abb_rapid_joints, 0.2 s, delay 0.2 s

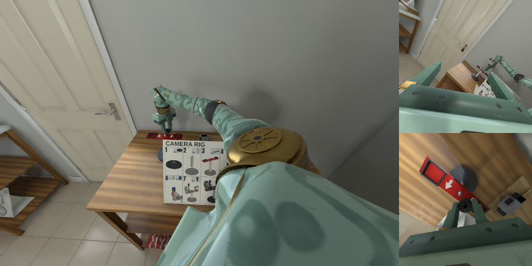R joints 63 57 -52 62 -148 114 -26, 501 -523 199, 1 -1 -100, -21 -98 1, 30. L joints -25 44 25 137 -86 43 -33, 370 249 344, 68 -73 -7, -64 -64 43, 110. Torso joints 456. Base. Head -63 38. Camera 71 -77 646, 36 -70 -62, -89 -46 0
T_ROB_R: MoveAbsJ [63.0,56.9,-51.9,62.4,-147.7,113.7,-25.9], vmax, fine, tool0;
T_ROB_R: g_MoveTo 30.4;
T_ROB_L: MoveAbsJ [-25.0,43.9,24.9,136.8,-86.1,43.5,-33.3], vmax, fine, tool0;
T_ROB_L: g_MoveTo 110.0;
Set_torso [456.0];
Set_base [0.0,0.0,0.0];
Set_head [-62.9,38.3];

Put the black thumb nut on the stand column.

T_ROB_R: MoveAbsJ [67.3,52.9,-57.3,54.7,-144.7,110.3,-26.5], vmax, fine, tool0;
T_ROB_R: g_MoveTo 20.5;
T_ROB_L: MoveAbsJ [-25.1,43.7,24.8,136.9,-86.1,43.4,-33.5], vmax, fine, tool0;
Set_torso [457.3];
Set_base [-0.2,-0.2,0.0];
Set_head [-62.8,38.3];
